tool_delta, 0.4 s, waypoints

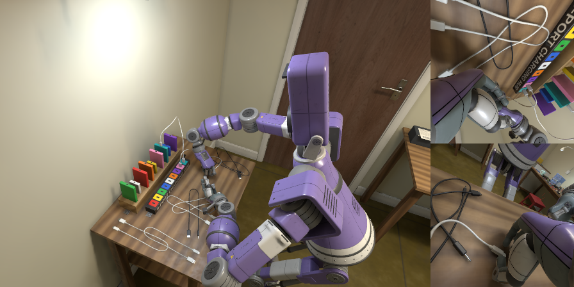R 46 1044 940, 2 100 -3, 65 -4 -76, 10, tips 17 29 106, 17 65 108, 6 43 74, -10 40 66. L 30 935 801, -36 -32 88, 6 -95 -32, 19, tips 15 -30 124, 23 -64 125, 6 -64 125, -10 -40 66. Base. Camera 1049, 5 66 75, 100 -8 0

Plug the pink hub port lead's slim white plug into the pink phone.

R500500509500500500499t500501500i500499500m500500500r500500500 L500500500500500500499t500500500i500500500m500500499r500500500 B500500500
